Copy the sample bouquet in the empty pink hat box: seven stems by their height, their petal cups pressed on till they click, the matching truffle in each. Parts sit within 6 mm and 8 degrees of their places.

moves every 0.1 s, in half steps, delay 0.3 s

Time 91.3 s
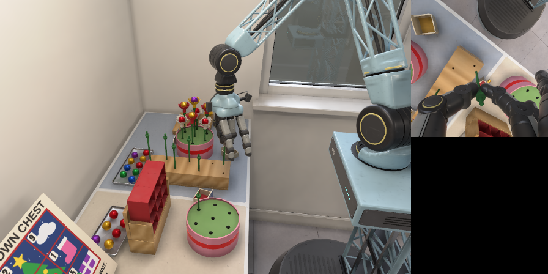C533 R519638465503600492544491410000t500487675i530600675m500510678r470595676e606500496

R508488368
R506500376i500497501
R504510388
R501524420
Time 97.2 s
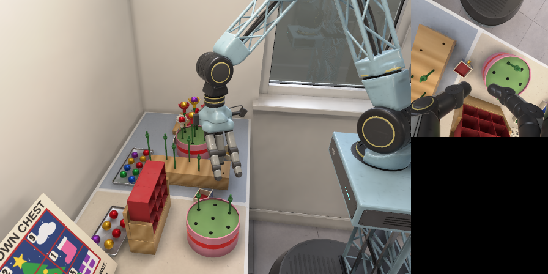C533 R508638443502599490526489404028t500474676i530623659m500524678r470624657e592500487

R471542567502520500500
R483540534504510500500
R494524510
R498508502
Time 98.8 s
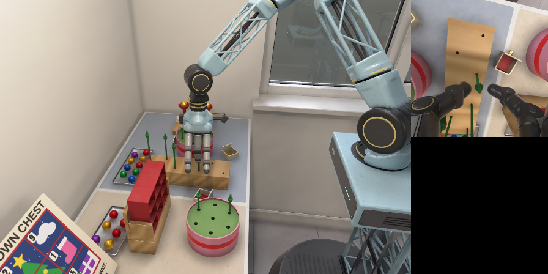C533 R496659471500600490499490400027t500474676i530623659m500524678r470624657e580513500

Rt500501500i500503498m500499500r500501500
Rm500498500
Rt500505498i500500499m500492497r500496504
Rt500502500i500502499m500498500r500499500
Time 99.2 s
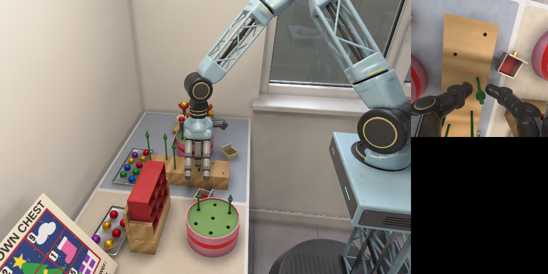C533 R495664471500600491499491400019t500477675i530622660m500519678r470624657e577516501

Rt500503501m500498501
Rt500502501m500499502
Rt500503501m500497501
Rt500504500m500496500
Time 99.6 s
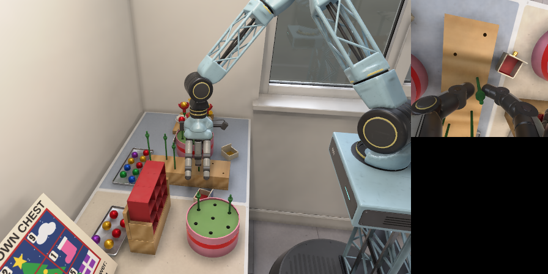C533 R496664471500600491499491400010t500480675i530623658m500514676r470623659e577516501

Rt500505500m500495500
Rt500505500m500495500
Rt500501500m500497499
Rt500506497i500496504m500489494r500503497
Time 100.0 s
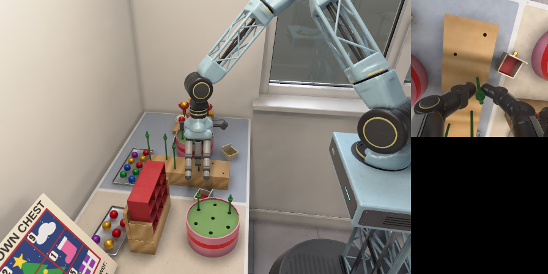C533 R496664471500600491499491400006t500483676i530625657m500512678r470619662e577516501

Rt500511495i500493506m500481490r500499501
Rt500514493i500493506m500478488r500496503
Ri500492506m500479489r500494504
Rt500514494i500492506m500478490r500494504
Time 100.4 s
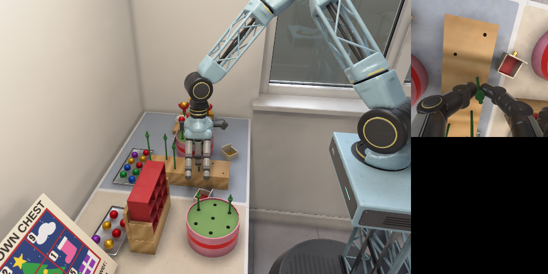C533 R496664471500600491499491400002t500485676i530624657m500510678r470619662e577516501

Rt500511495i500492506m500482491r500497502
Rt500507497i500492505m500488495
R500496500t500505498i500492505m500490496r500502499
R500476500i500492505
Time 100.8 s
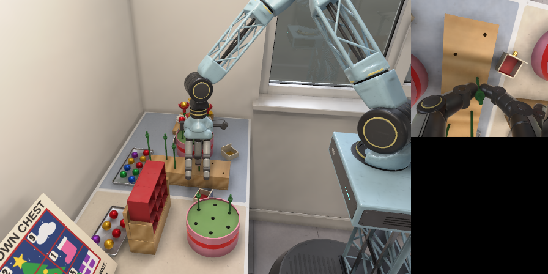C533 R496664471500600491499491400000t500486675i530614665m500509677r470608670e577516501

R500454500t500506498i500492504
R500436500
R500426500t500507497i500496502
R500412500t500509496i500496502m500487494e544468485
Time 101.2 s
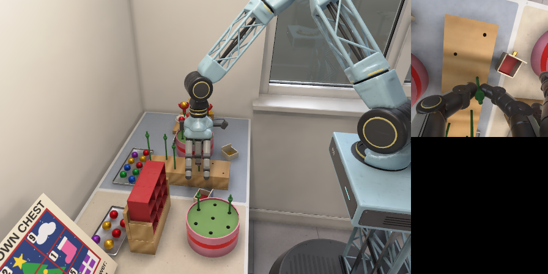C533 R495662471500600491499491400001t500485675i530605672m500509678r470607671e578515501

R502404494500500498500t500510496i500496502m500485493e546464481
R511410468t500512495i500497501m500482492e543462467
R519426438t500513495m500480491
R528448406t500514494m500478489
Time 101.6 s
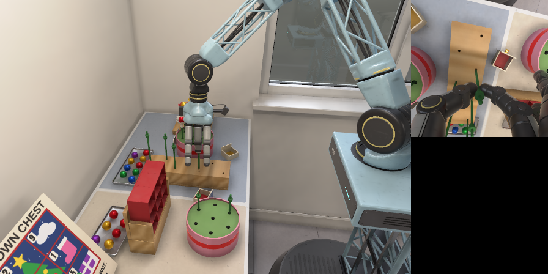C533 R496647471499600491499491400001t500485675i530598675m500509678r470608671e587508497

R530464387
R528478374
R524484372
R522492372
